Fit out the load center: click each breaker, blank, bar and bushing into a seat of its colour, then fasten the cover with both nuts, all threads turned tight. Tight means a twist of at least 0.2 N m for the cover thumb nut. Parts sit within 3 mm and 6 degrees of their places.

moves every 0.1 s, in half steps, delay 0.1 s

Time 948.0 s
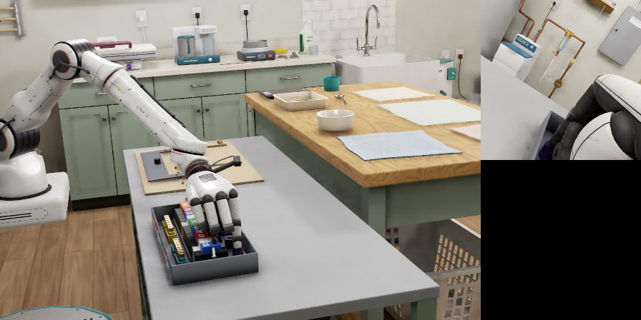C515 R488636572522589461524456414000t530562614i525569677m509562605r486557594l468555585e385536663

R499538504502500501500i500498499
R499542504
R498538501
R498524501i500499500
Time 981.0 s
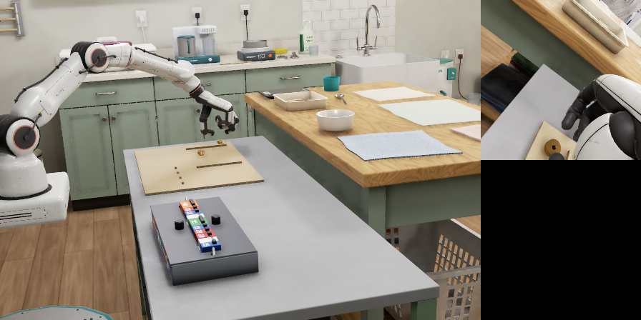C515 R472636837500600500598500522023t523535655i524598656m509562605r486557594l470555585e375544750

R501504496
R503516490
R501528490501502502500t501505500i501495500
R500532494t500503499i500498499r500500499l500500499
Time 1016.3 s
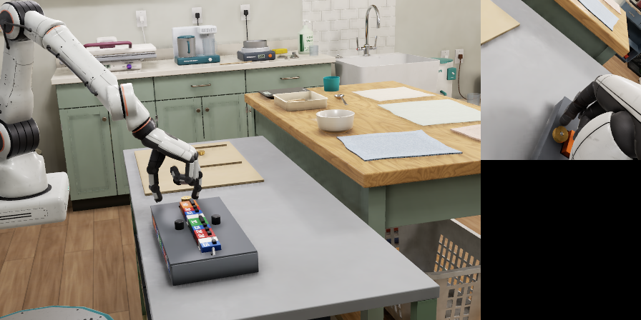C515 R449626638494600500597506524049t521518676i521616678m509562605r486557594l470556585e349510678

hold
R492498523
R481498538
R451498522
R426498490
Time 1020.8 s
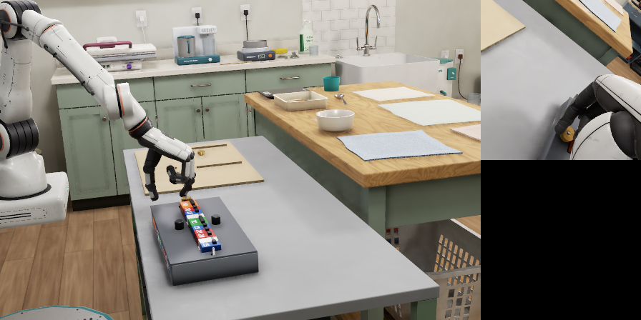C515 R447626640494600501597506525039t522519676i525595676m509562605r486557594l470556585e348510678

Ri494538501
R514502487i494541500
Ri493543499
Ri492540497
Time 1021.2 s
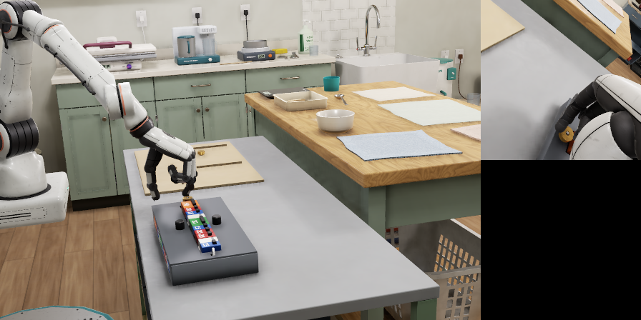C515 R447625640494600501597505526043t521519676i525604677m509562605r486557594l470556585e348510678

Ri499490501
Ri502477502
Ri503478502
Ri502490500
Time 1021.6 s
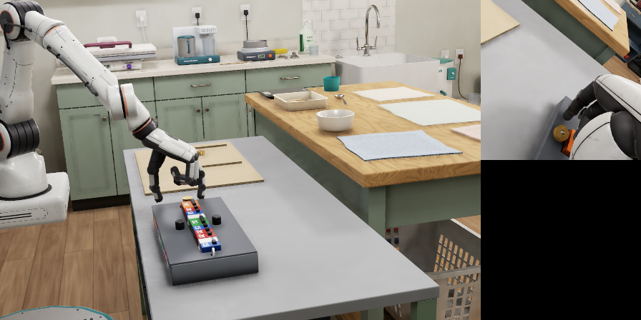C515 R449626638494600500597506524054t521518676i519625678m509562605r486557594l470556585e349510677

Ri501496500
R497498503
R494498521
R484496535
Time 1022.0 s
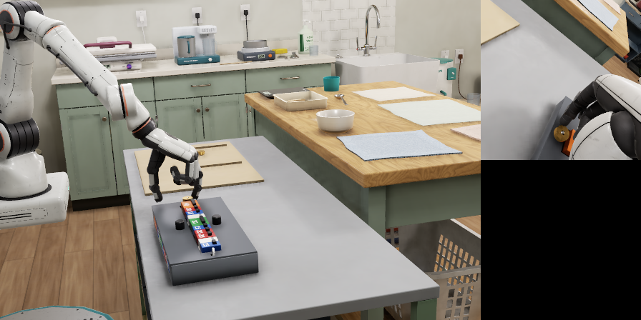C515 R449626638494600500597506524049t521519676i521616678m509562605r486557594l470556585e349510678

R453496520
R428498491
R447498465
R487500457
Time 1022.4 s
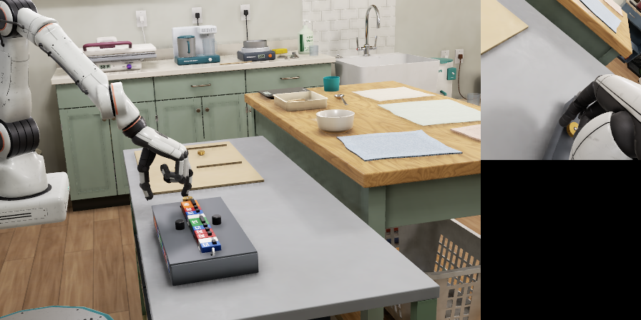C515 R440626641495600499597505523048t521519676i521615678m509562605r486557594l470556585e342507682

R510500480
R516500509
R521498520
R526500519
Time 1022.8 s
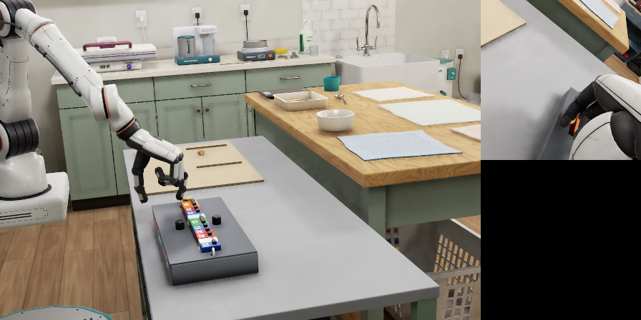C515 R440626637495600500597505524048t521519676i521613678m509562605r486557594l470556585e344508680

R528500510i500507501
R531502502i499512501
R531502492i498513501
R530500489i497518501
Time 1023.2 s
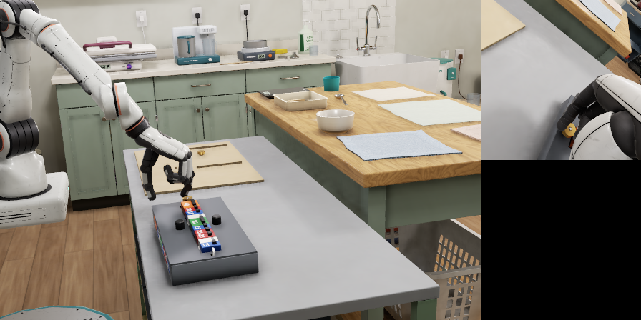C515 R445626640494600500597506524042t522519676i524603677m509562605r486557594l470556585e347509679

R517500505i496524501
R499500520i494530501
R457504513498502499500i497514499
R426498490i501495500
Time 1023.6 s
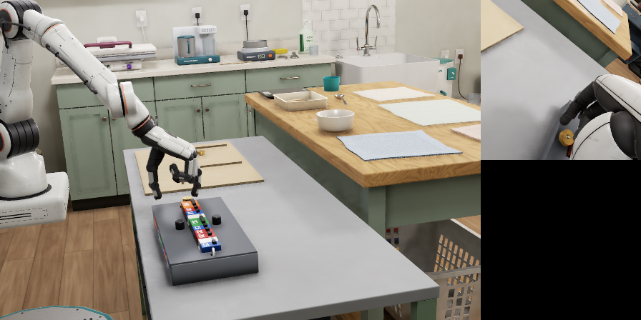C515 R448626642494600500597506524052t521519676i520622678m509562605r486557594l470556585e347509680

R447496467i502490500
R486498459
R510500480
R517500507
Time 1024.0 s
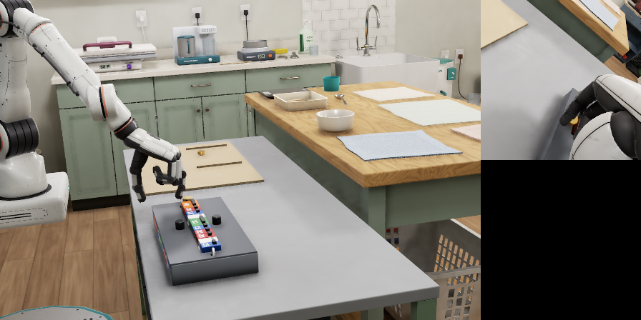C515 R439626637495600499597505524049t521518676i521616678m509562605r486557594l470556585e343508681

R521498520
R526500519i500503501
R528500512i500507501
R532502505i499512501
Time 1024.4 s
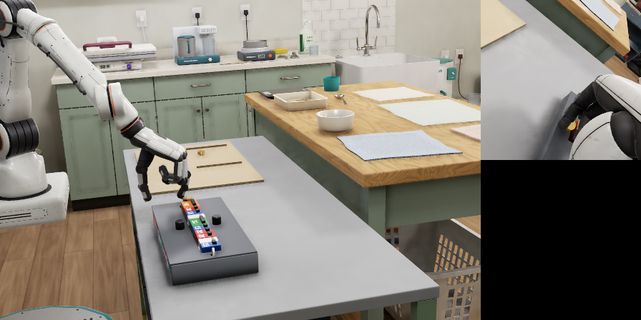C515 R443626639494600499597506524043t521518676i522605677m509562605r486557594l470556585e345508680

R534502497i499519502
R531502494i498527502
R518502511i497534503
R498502529i496541502
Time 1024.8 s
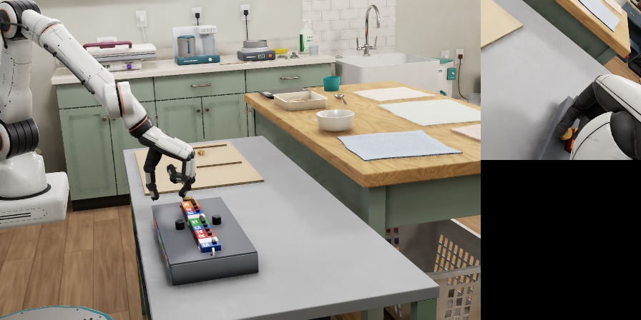C515 R447626639494600500597506524036t521519676i524591675m509562605r486557594l470556585e348509678

R461506521i496545501
R429510493i499508499
R447498465i501487501
R486498459i501483501
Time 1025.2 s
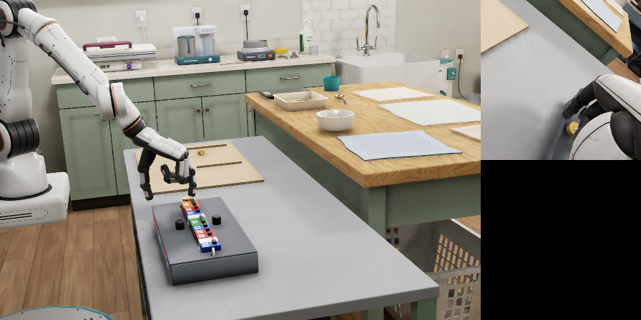C515 R440626641495600499597505524057t521519676i520633677m509562605r486557594l470556585e342508682

R509500482i501489500
R517500507i499494500
R521498520
R524498519
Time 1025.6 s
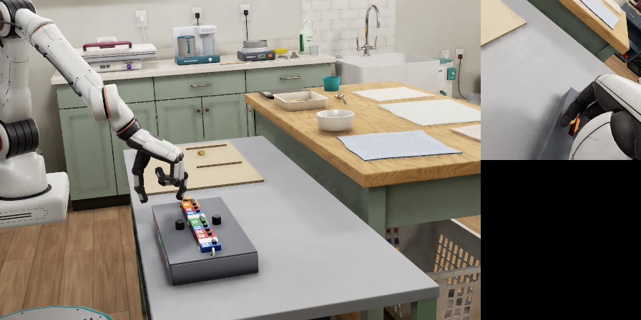C515 R440626637495600500597505524047t521518676i521612678m509562605r486557594l470556585e344508680

R528500510i500506500
R532502503i500511501
R533502494i499518501
R532500490i498526502
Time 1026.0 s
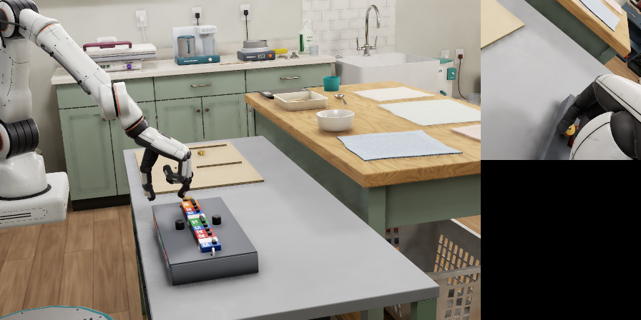C515 R445626639494600499597506524039t522519676i523596676m509562605r486557594l470556585e346509679

R525500490i496533503
Ri495540503
R513502491i494544502
Ri493549501
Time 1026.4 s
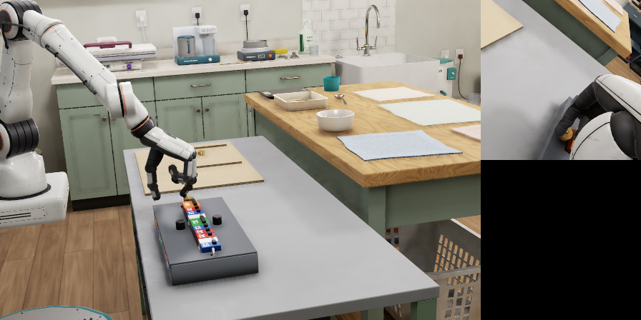C515 R448626639494600500597506525037t521519676i525591675m509562605r486557594l470556585e349510678

Ri493551499
R519506491499500498500t500501499i494531497
R549510486500488494500t501507492i497512486
R573510483501476490500t501512483i499503481
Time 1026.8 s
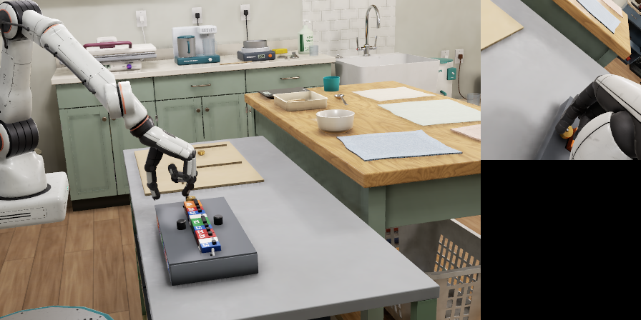C515 R448625639494600500596505526039t521519676i524598675m509562605r486557594l470556585e349510678

R551510489502470492500t501509483i502492486
R515502498501472496500t500502492
R500496500501484498500t501503494
Ri500499499
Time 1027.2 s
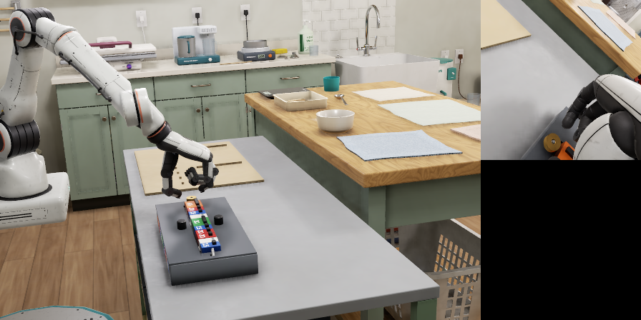C515 R459627637499600501589501545029t523531659i524600657m509562605r486557594l470556585e358515671

R498498499501500498500t502503497
Rt500500499i500497500
Rt500502500i501495501
Rt500506500i501495500
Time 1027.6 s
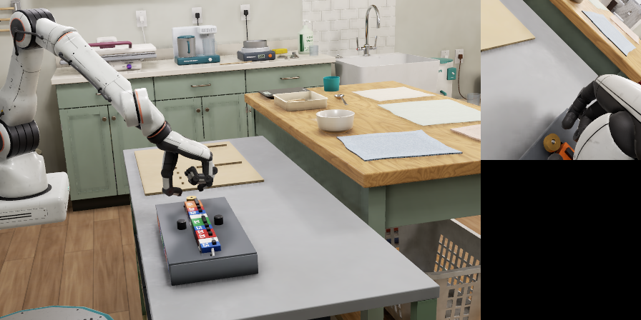C515 R459627637500600501588500547025t524534655i524599656m509562605r486557594l470556585e359515670

Rt500508498i500496498m500500499r500500499l500500499
Rt500502500i500499500m500500501r499500500
Rt500500499i500497499m499500500r500500499
R499502502t501506498i502490497m500500497r500501497l500500497
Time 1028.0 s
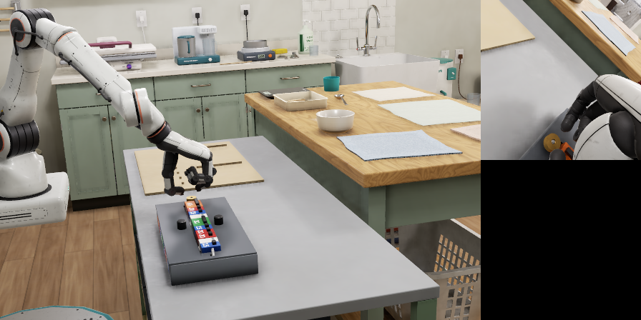C515 R459627637500600501588500547016t524540654i524593656m509562605r486557594l470556584e359515670

R499516502t500501500i500499500m500501500r500500501l501500500
R498530501t500499501i499504501r500500501l500500501
R498528501i499506502m500500502
R498518501t500501501i500498501
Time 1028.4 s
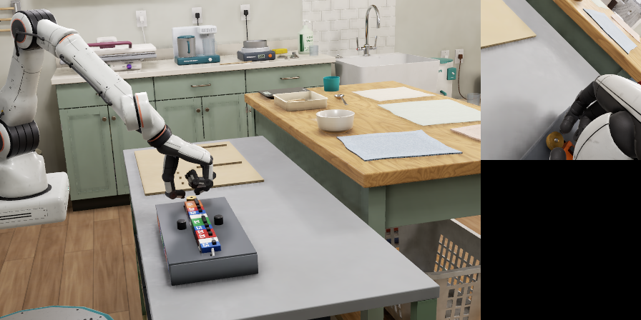C515 R459630637499600501588500547014t524541654i525591656m509562605r486557593l470556584e360516669

R499506502498498499500t500506501
R499500502498496499500t500507500i499500500
Rt500504500i500501500
R498498499500500500500
